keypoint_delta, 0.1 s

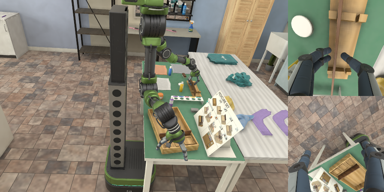R 193 790 690, 0 100 0, -89 0 46, 126, tips 0 -75 146, 12 74 147, -12 74 147. L 552 988 1747, 0 100 0, 100 0 1, 24, tips 0 21 146, 12 -20 146, -12 -20 147. Base. Camera 1866, 4 56 83, 100 -7 0

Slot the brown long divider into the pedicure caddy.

R500500500 L498498501492499500508499500t500495500i500505500m500506500 B500500500
